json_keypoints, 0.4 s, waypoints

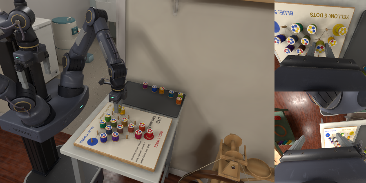R 220 -241 371, 0 0 -100, 0 100 0, 110. L 433 29 95, 0 1 -100, 3 100 1, 32. Base. Camera 813 -786 791, -27 79 -55, 94 35 4
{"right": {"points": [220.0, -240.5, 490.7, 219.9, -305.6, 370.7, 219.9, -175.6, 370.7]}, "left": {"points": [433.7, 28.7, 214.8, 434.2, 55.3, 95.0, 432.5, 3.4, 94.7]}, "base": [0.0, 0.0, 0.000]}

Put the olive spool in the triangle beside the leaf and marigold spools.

{"right": {"points": [219.9, -240.3, 490.7, 219.8, -305.3, 370.7, 219.8, -175.3, 370.7]}, "left": {"points": [434.3, 24.2, 205.7, 435.0, 46.6, 85.8, 433.6, 2.5, 85.7]}}
